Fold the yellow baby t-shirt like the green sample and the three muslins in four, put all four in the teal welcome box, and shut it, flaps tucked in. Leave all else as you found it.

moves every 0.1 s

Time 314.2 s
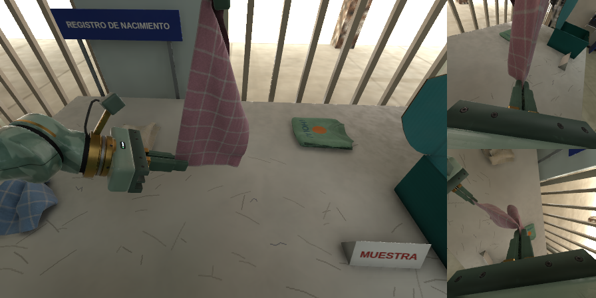C542 R499509333511586550506449586002e552477267 L480573321579550536541500409002e372545269 E503542

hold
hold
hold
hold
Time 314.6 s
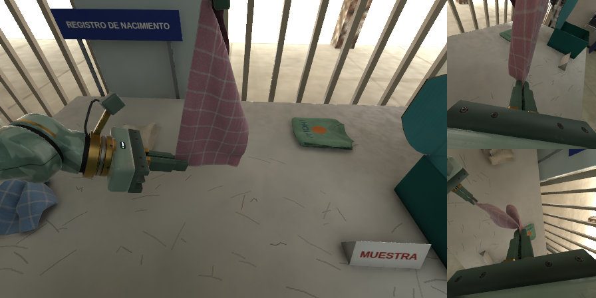C542 R499509333511586550506449586002e552477267 L480573321579550536541500409002e372545269 E503542

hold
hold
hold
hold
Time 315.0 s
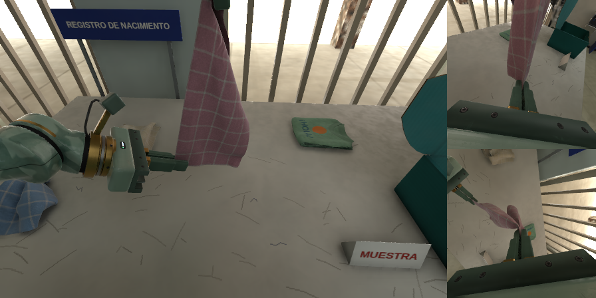C542 R499509333511586550506449586002e552477267 L480573321579550536541500409002e372545269 E503542

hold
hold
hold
R505501499500501499500 L496499502500501503500
